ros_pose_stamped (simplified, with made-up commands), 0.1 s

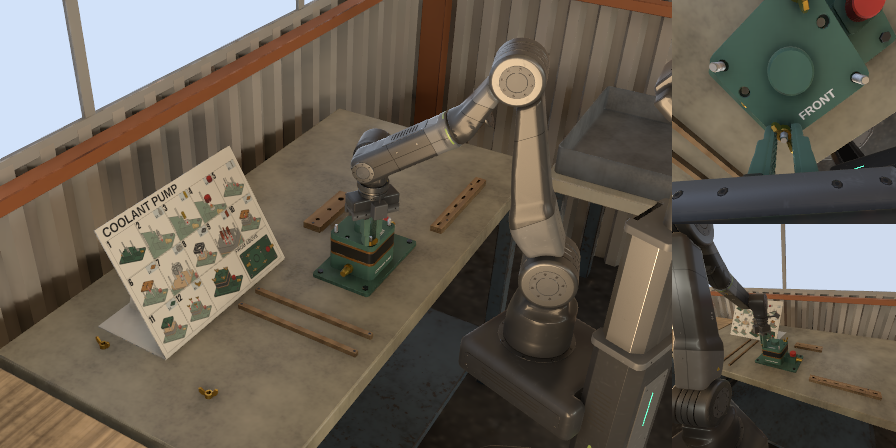R 423 162 119, 0 0 -100, -29 -96 0, 15. Base. Camera -678 1226 1169, 63 -55 -55, -65 -76 1
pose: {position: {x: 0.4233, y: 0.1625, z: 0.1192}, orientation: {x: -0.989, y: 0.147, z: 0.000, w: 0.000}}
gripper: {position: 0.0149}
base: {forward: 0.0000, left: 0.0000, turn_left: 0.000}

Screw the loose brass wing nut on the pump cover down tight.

pose: {position: {x: 0.4231, y: 0.1626, z: 0.1206}, orientation: {x: -0.988, y: 0.157, z: 0.001, w: 0.000}}
gripper: {position: 0.0299}
base: {forward: -0.0001, left: -0.0001, turn_left: 0.000}
